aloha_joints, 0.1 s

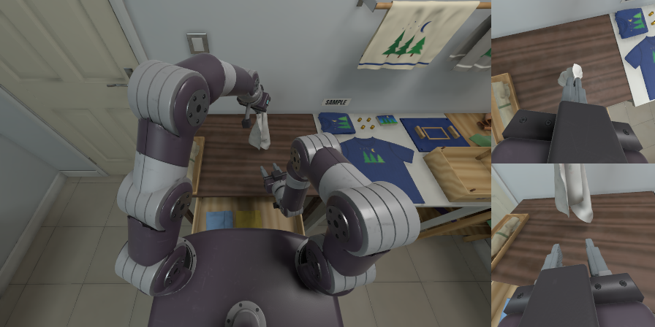R joints -12 15 83 92 -3 -77 -1, 435 -97 926, 89 24 -40, 27 -96 1, 45. L joints -25 35 -7 96 1 22 -1, 571 -49 1131, 49 -24 -84, -42 -91 1, 2. Torso joints 766. Base. Head 0 57. Camera 12 -1 1628, 54 0 -84, 0 -100 0
[-0.433, 0.614, -0.128, 1.682, 0.015, 0.392, -0.014, 0.02, -0.217, 0.253, 1.449, 1.612, -0.044, -1.335, -0.025, 0.48, 0.766, 0.000, 0.000, 0.000, 0.002, 1.001]

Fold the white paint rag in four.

[-0.430, 0.638, -0.131, 1.648, 0.008, 0.386, -0.002, 0.00, -0.239, 0.276, 1.464, 1.570, -0.025, -1.383, 0.004, 0.48, 0.766, 0.000, 0.000, 0.000, 0.003, 1.001]
